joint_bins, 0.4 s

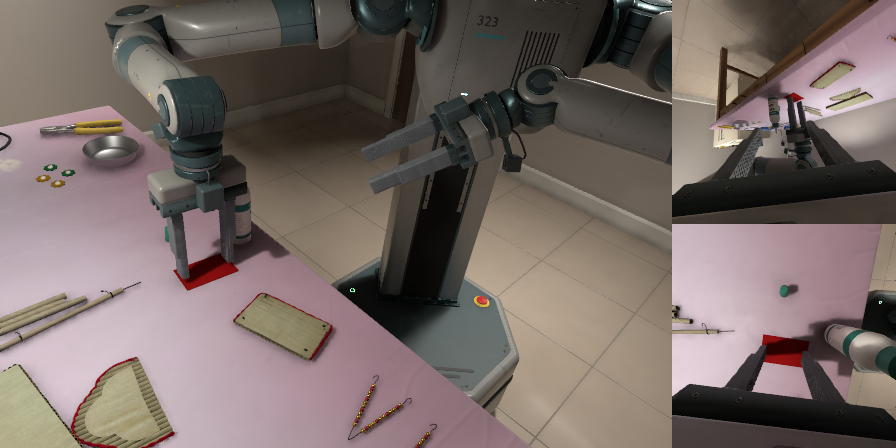R joints 24 79 -27 121 79 -93 -4, 433 -490 783, 0 0 -100, -64 77 0, 64. L joints 85 10 -94 134 -145 48 -121, 360 -239 938, 8 -86 -50, 100 10 0, 84. Torso joints 596. Camera 1024 -308 1302, -81 2 -58, -3 100 9

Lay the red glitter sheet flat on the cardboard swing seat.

125 127 127 126 126 131 127 128 128 128 128 128 128 128 128 167 128
